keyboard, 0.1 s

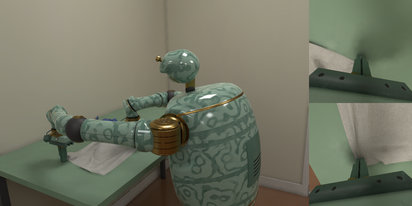R -123 533 1279, 0 100 1, -92 0 40, 2. L -442 533 1160, 1 100 0, -85 1 52, 2. Base. Camera 548, -1 24 97, 100 5 0

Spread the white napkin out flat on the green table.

R> d1 r1 x1 L> r4 s1 e1 z2
